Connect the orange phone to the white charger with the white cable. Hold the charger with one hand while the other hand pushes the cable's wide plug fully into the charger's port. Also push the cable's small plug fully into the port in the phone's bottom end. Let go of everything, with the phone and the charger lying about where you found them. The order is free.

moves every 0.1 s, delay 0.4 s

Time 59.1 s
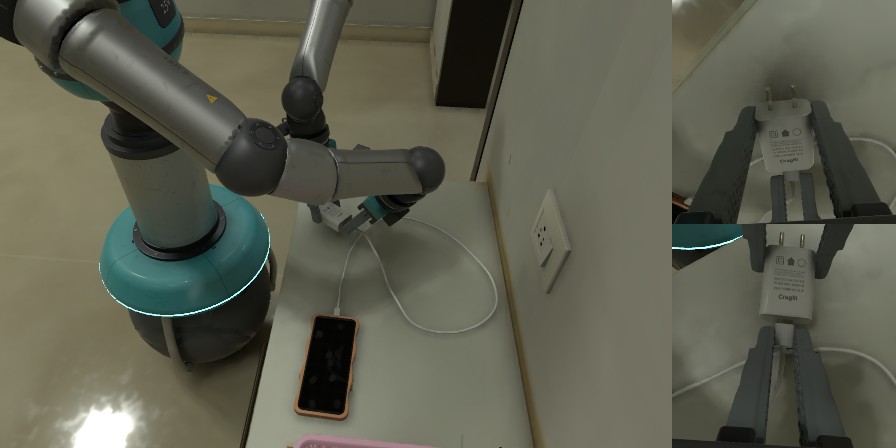C546 R508670411459584536566500575014e477593362 L498673420517597485568500573041e498573482

R488500514505497505500
R487499514502499502500
R487499514503500503500
R487500515506500506500
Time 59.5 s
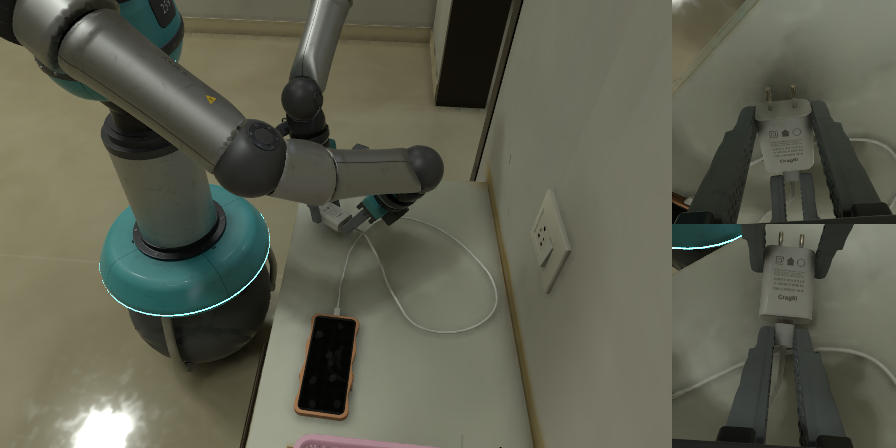C546 R508670411460584536566500575014e477592362 L498673420517597485568500574041e498573482

R488500515506499505500
R489500513503497502500
R489500512503498503500
R489500512504499504500 L512496491497501497500
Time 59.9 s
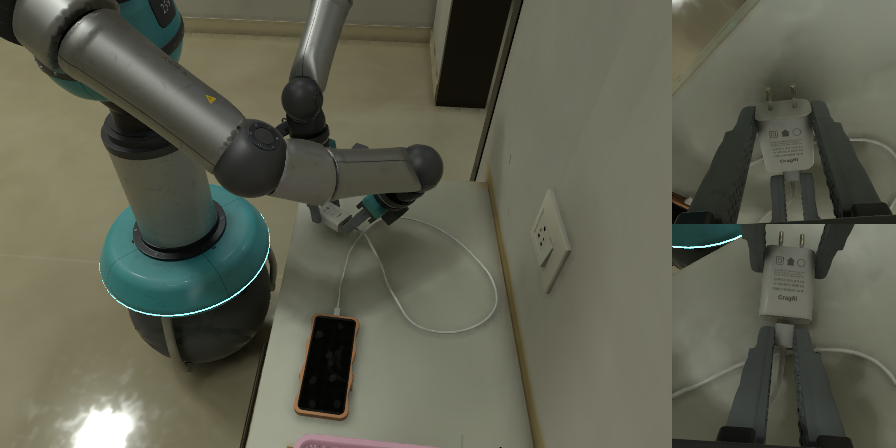C546 R508670411460585535566500575014e477592361 L498673420517597484568500574041e498573482

hold
hold
hold
R492500510503499503500 L509497493498500497500
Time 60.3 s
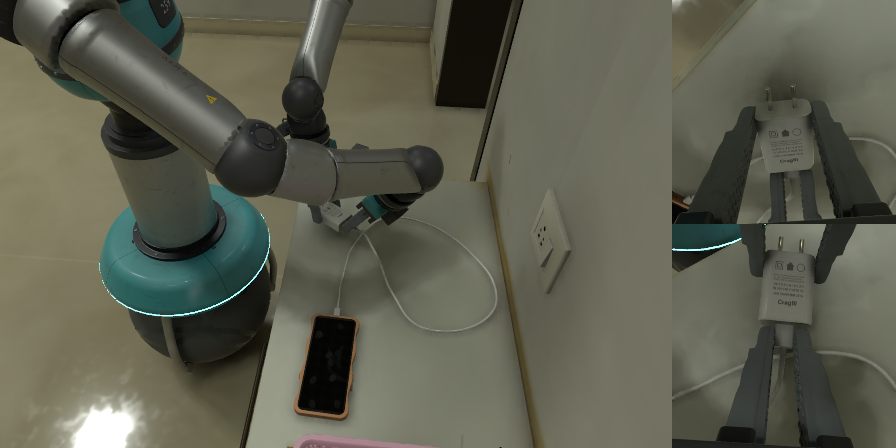C546 R507670411459584536566500575014e477593362 L498673420517597484567500574041e498573482

R494500507502499502500 L506498495499500498500
R497500503501499501500 L503499497499500499500
R500500500500500500500 L501500499500500500500
R501500499 L499500500
R502500499500500499500 L498501501
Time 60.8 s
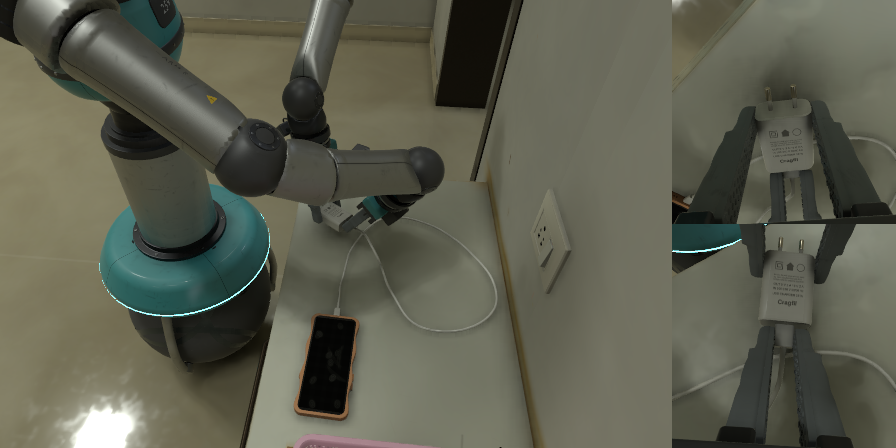C546 R507670411459584536566500575014e477593362 L498673420517597484568500574041e498573482

R502500499 L498501501500500501500
hold
R501500499 L499500501
R500500500500500500500 L500500500500500500500
hold
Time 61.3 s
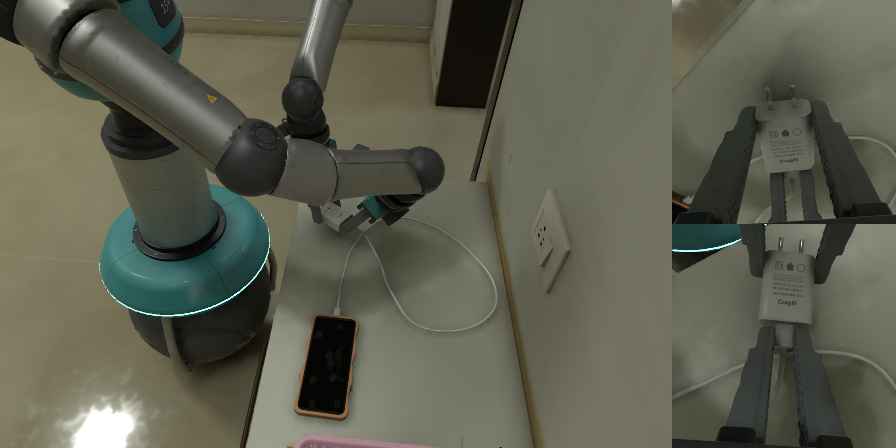C546 R507670411459584536566500575014e477593362 L498673420518597484567500574041e498573482

hold
R500499500500500500511
hold
R500500500
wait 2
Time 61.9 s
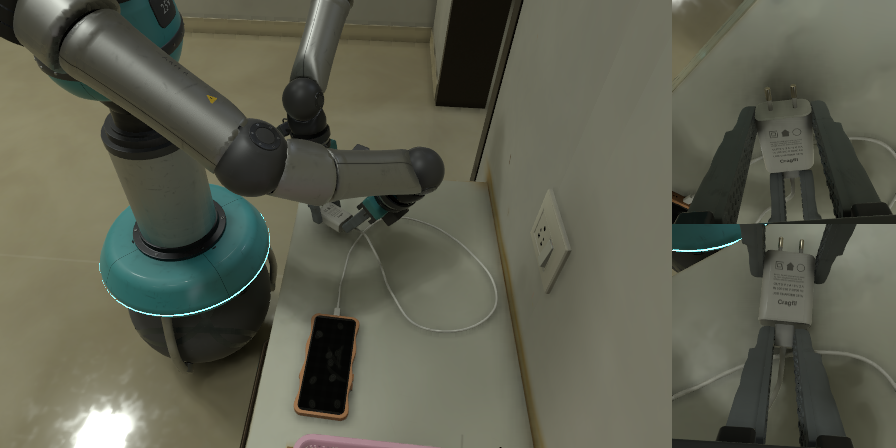C546 R507670411459584536566500575014e477593362 L498673419517597484567500574041e498573482

hold
R500499500
R501495499
R503488497
R505479495500501500500 L500499500500498500500
R505472491500502500500 L500499499500495500500
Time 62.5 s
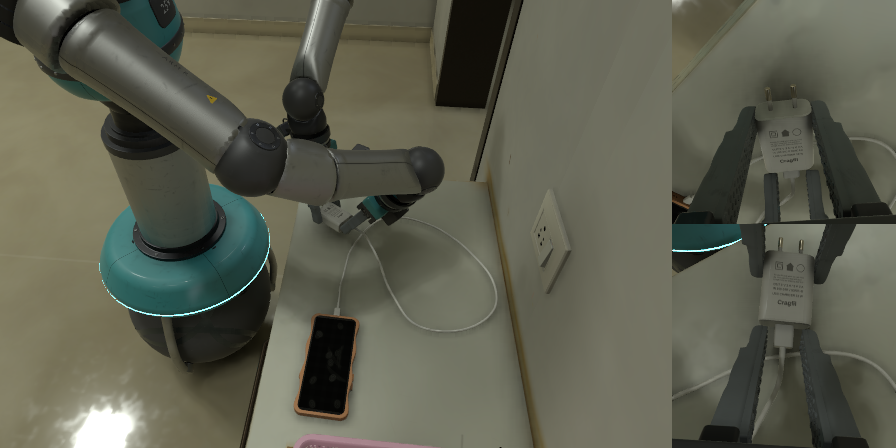C546 R507670411459584536566500575025e477593362 L498673420517597484567500574041e498573482

R503470482499507499500 L500499499501491500500
R499472473499513499500 L501499498501487500500
R497476467500516500500e480484459 L501498498501484500500
R496478465500516500500 L501498498500482500500
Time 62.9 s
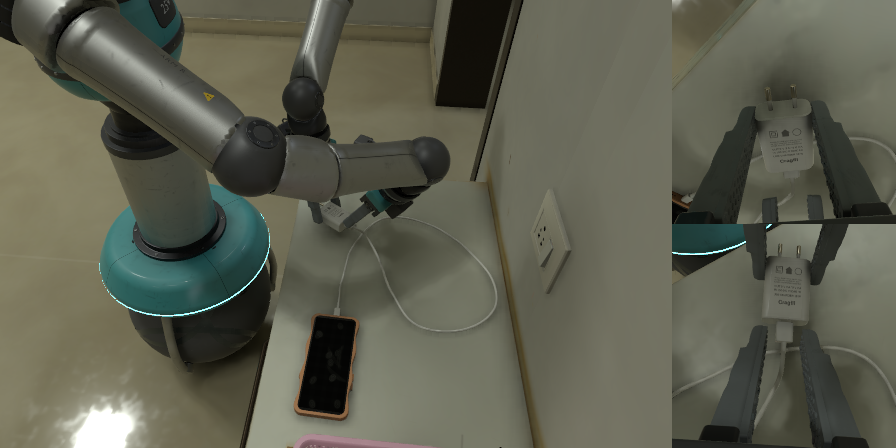C546 R509663410460584536567500575025e477590359 L498672419517597485566500575041e498573482

R496479465500517500500 L500498498500481500500
R496479466501517500500 L500498498500482499500
R496481468501515501500 L501498498500482499500
R496484473502513501500 L501499498500482499500
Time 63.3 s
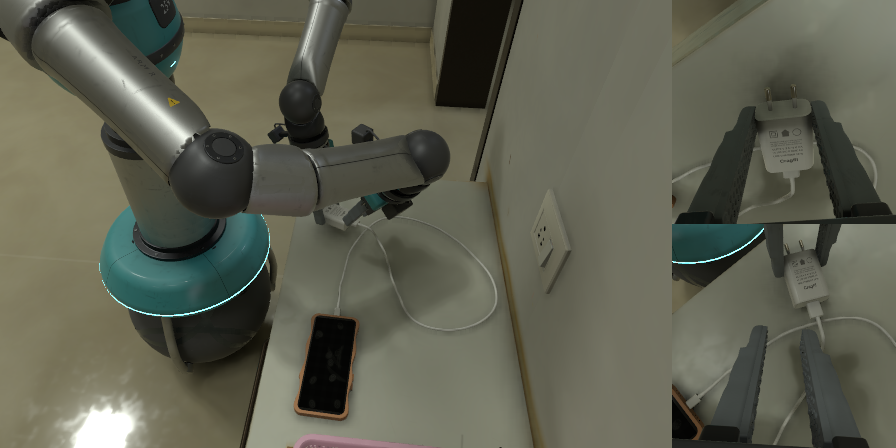C546 R509651397468585542580500560025e471584344 L499672419520598490549499587041e497576480

R497489481501509501500 L501502498500482499500
R499493488501506501500 L501506498500484498500
R500496495 L500515499500490499500
L500521500
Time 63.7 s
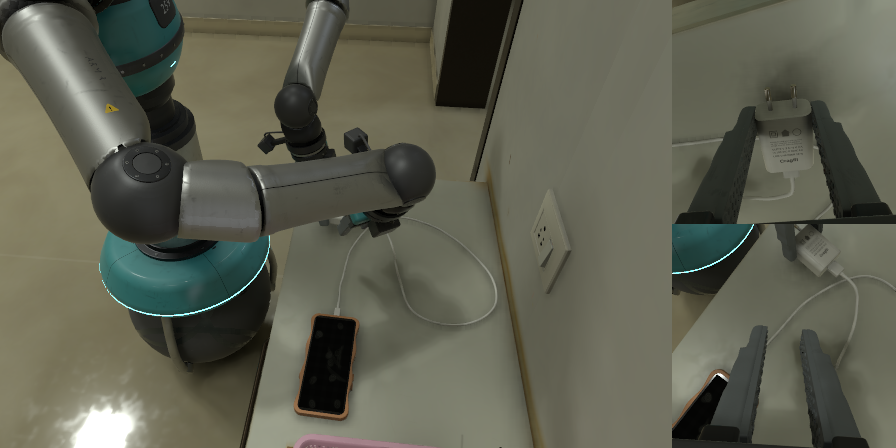C546 R507642383479585549592499539025e459577330 L499671418522597495522500598041e496579478

L499518500500499500500
L500511500500500500519
L500505500
hold
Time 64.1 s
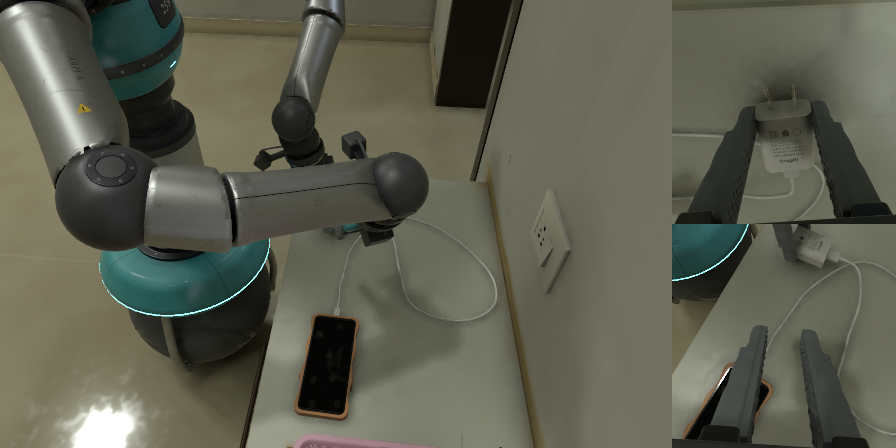C546 R506640378483584552595500532025e454575326 L499676417524597500502499600041e495583475

hold
hold
hold
L500499500
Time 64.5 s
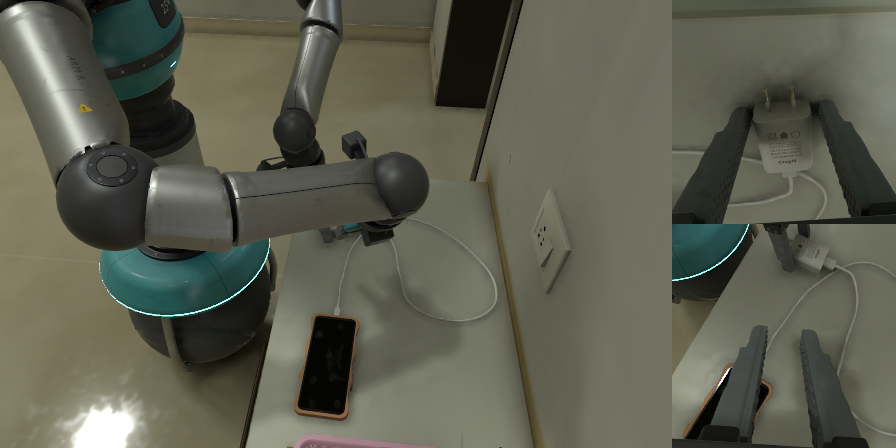C546 R506640378482584552595500532025e455575326 L499680417524597500502499600058e493587474

L499494500
L499486501
L498476503
L497467506
L498464517
L500465529
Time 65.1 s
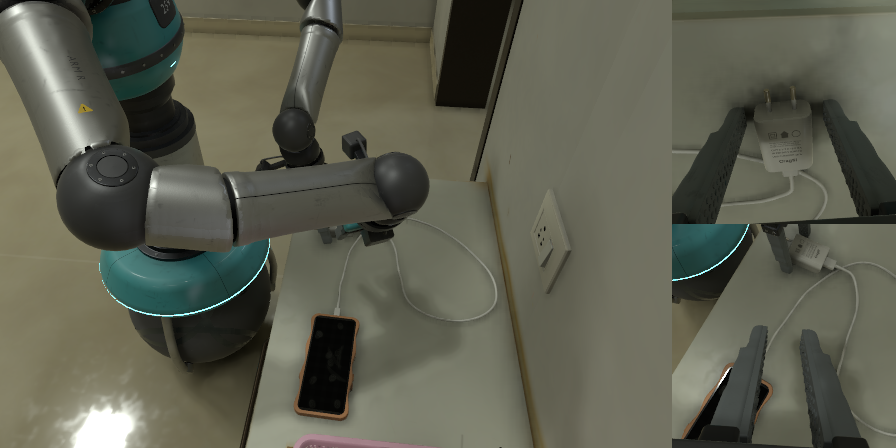C546 R507640378482584552595500532025e455575326 L499679417524597500503499600060e493586474

L501468534
L500473532
L500481524
L501489515
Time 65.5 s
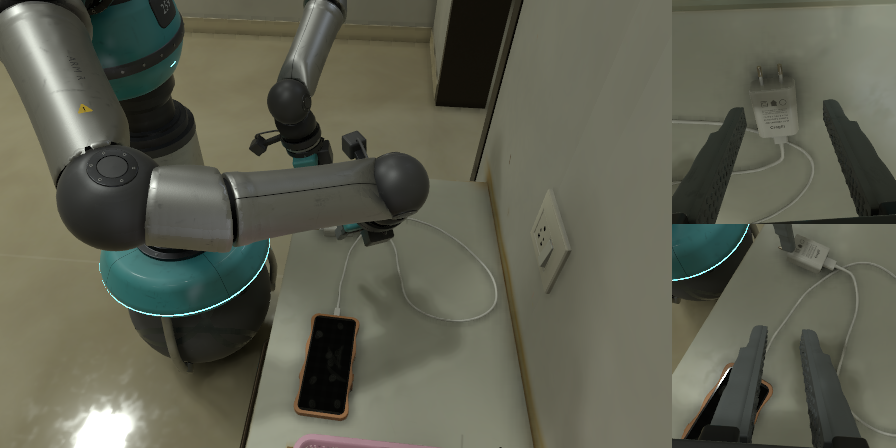C546 R506640378482584552595500532025e455575326 L498666421524597500503499600060e496578480

L501495507
hold
hold
hold
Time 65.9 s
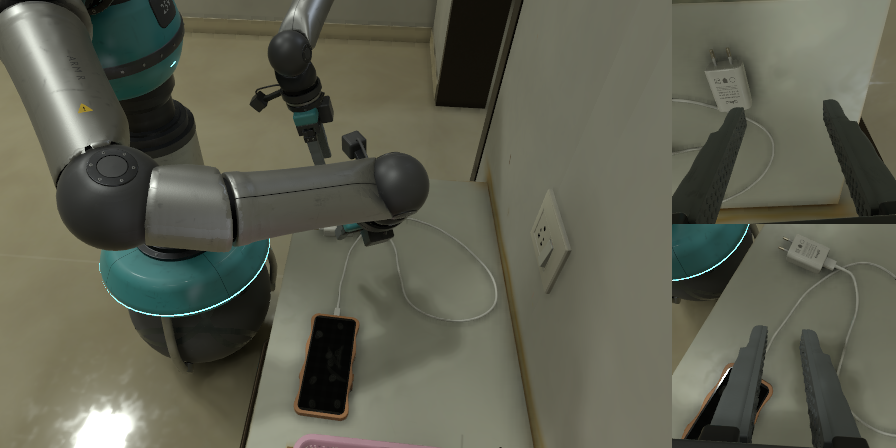C546 R506640378482584552595500532025e455575326 L498654434524597500503500600060e497569495

hold
hold
hold
hold
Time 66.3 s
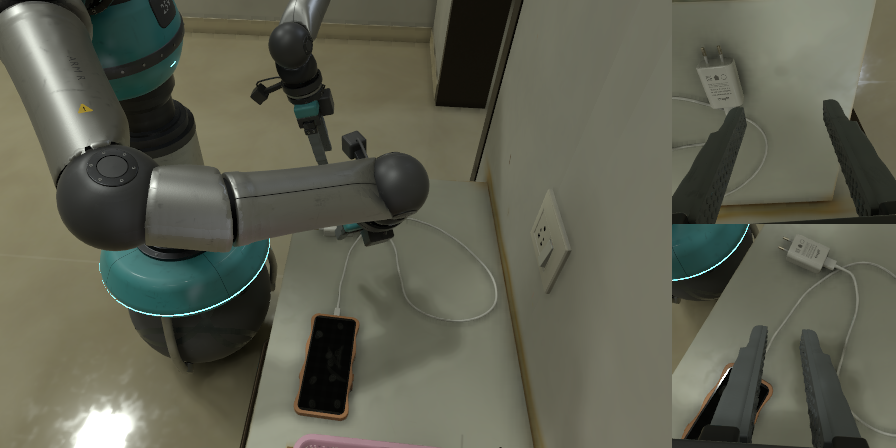C546 R506640378482584552595500532025e455575326 L498653436524597500503499600060e496568497

hold
hold
hold
hold
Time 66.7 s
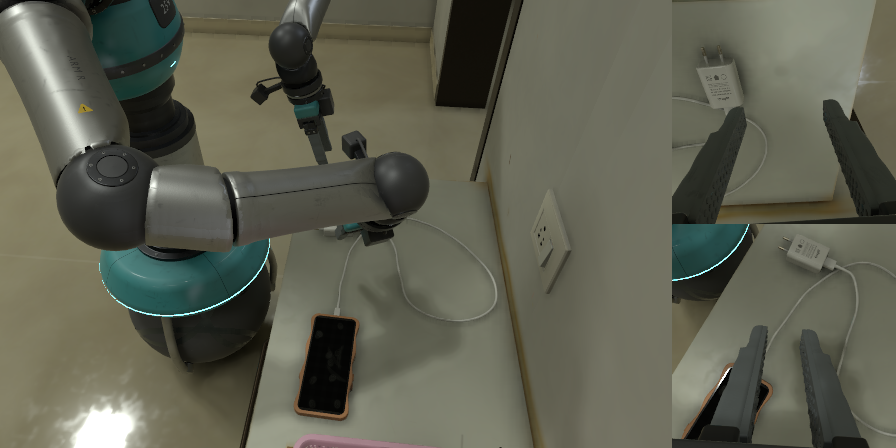C546 R506640378482584552595500532025e455575326 L498653436524597500502499600060e496568497

hold
hold
hold
hold
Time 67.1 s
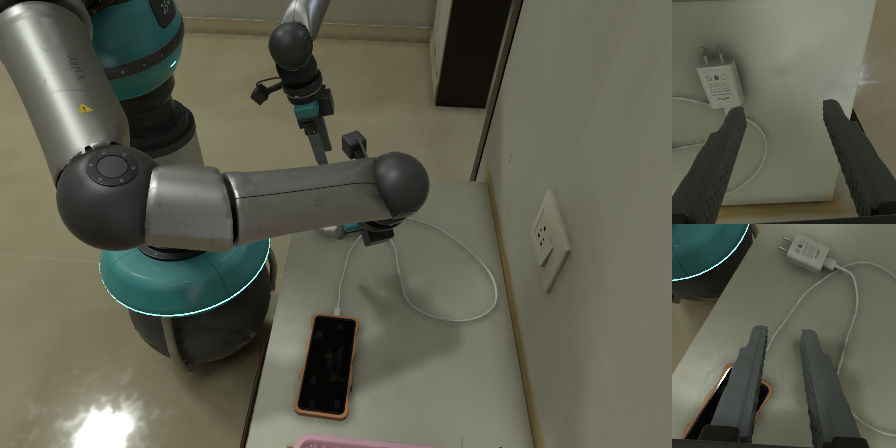C546 R506640378482584552595500532025e455575326 L498653436524597500502499600060e496568497

done
